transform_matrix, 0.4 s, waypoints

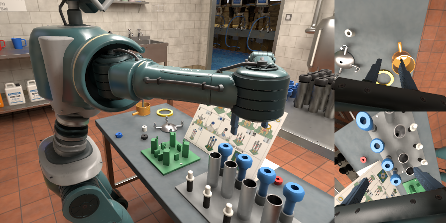R 445 -328 264, 2 2 -100, -98 22 -2, 110. L 434 444 149, 0 0 -100, 17 99 0, 42. Base. Camera -132 -722 601, 50 76 -40, 84 -55 1
right matrix: -0.216 -0.976 0.020 0.445 -0.976 0.216 0.016 -0.328 -0.020 -0.016 -1.000 0.264; gripper: 0.110
left matrix: -0.986 0.168 0.000 0.434 0.168 0.986 0.001 0.444 0.000 0.001 -1.000 0.149; gripper: 0.042
base: 0.000 0.000 0.000

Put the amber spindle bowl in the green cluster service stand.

left matrix: -0.984 0.177 -0.001 0.484 0.177 0.984 0.000 0.501 0.000 0.000 -1.000 0.149
